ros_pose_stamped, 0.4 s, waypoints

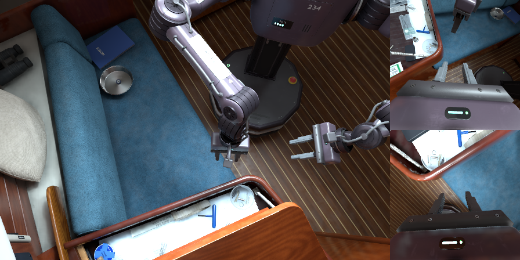R 578 -98 818, 22 6 -97, 19 -98 -2, 51. L 518 95 888, 17 -65 -74, -97 -26 0, 36. Camera 795 -142 1760, -28 -8 -96, -26 97 -1
right_pose: {position: {x: 0.5784, y: -0.0975, z: 0.8183}, orientation: {x: -0.989, y: -0.092, z: -0.113, w: 0.021}}
right_gripper: {position: 0.0509}
left_pose: {position: {x: 0.5179, y: 0.0955, z: 0.8883}, orientation: {x: 0.741, y: -0.566, z: 0.285, w: 0.219}}
left_gripper: {position: 0.0361}

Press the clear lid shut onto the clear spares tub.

right_pose: {position: {x: 0.5803, y: -0.0957, z: 0.8175}, orientation: {x: -0.989, y: -0.093, z: -0.113, w: 0.021}}
left_pose: {position: {x: 0.5181, y: 0.0956, z: 0.8882}, orientation: {x: 0.741, y: -0.567, z: 0.285, w: 0.219}}
